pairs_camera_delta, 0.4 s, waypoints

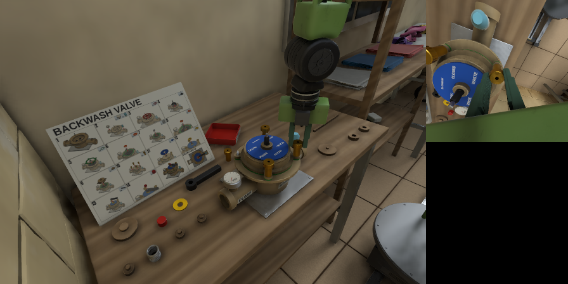R 237 10 626, 11 81 58, 94 11 -32, 25. Base. Camera 529, -11 -81 -57

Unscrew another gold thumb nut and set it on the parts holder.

position x=+0 y=-2 z=-1 rotation rx=-4.0 ry=-30.4 rz=-21.4 grip=-12 | base forward=+0 left=+0 turn_left=+0.0
